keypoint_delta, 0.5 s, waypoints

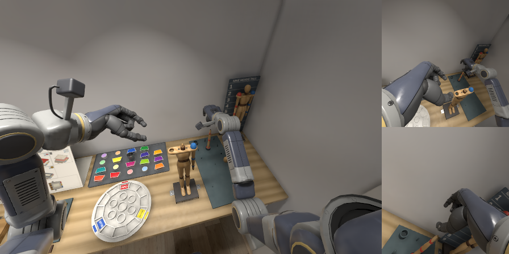R 79 504 597, -11 88 46, -21 -47 86, 31, tips 15 13 125, 15 73 126, 7 44 74, -10 40 66, -21 39 59. L -135 286 290, 69 71 15, 21 0 -98, 23, tips 15 -20 124, 15 -74 126, 6 -43 74, -10 -40 66, -22 -39 59. Base. Camera 1529, 0 69 73, 100 0 0

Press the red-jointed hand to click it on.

R496509517496493513503506489t500510500i500492499m500500499r500500500l500500499 L500500500t500501500i500501500m500500500r500500500l500500500 B500500500
